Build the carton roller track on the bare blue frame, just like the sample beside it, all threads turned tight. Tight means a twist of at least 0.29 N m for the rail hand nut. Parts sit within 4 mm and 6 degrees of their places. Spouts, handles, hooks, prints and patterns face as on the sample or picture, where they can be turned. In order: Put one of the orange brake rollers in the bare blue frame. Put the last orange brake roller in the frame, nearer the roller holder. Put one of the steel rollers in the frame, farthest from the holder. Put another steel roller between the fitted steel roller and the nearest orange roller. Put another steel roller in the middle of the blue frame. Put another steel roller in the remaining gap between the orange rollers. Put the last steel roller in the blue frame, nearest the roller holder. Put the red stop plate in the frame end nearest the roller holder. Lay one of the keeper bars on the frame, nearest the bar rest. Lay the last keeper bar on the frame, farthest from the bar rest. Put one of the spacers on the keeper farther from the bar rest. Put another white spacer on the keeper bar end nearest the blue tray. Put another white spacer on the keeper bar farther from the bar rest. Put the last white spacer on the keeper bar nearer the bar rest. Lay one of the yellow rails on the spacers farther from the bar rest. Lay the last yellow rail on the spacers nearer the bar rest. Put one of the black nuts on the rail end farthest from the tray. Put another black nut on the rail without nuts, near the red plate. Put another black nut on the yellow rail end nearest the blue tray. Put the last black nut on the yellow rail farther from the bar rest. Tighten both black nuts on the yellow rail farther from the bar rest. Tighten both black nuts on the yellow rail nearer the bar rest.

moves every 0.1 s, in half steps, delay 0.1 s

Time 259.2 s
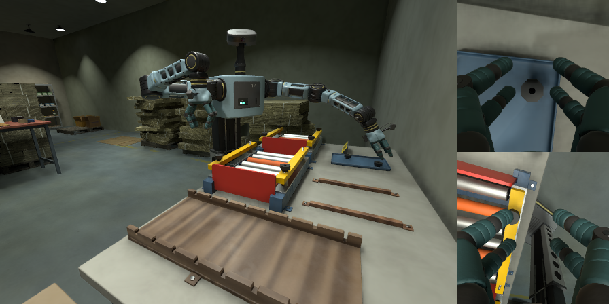C517 R474531442500600500404500527039t519472631i519528631m481528631r481472631e415495487 L691581485546587482462500407040t519528631i519472631m481472631r481528631e631507560

hold
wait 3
L497498501
hold
hold
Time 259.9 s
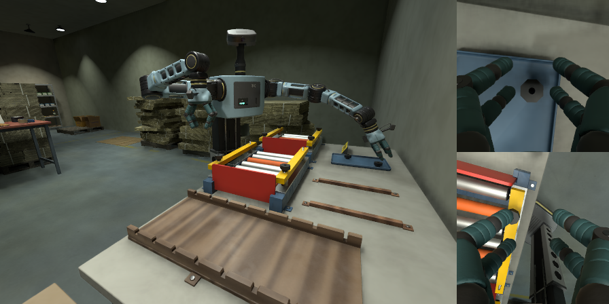C517 R474531442500600500404500527039t519472631i519528631m481528631r481472631e415495487 L691581485546587482462500407040t519528631i519472631m481472631r481528631e631507560

hold
hold
L499518506
L496534510499502502500
L496544510
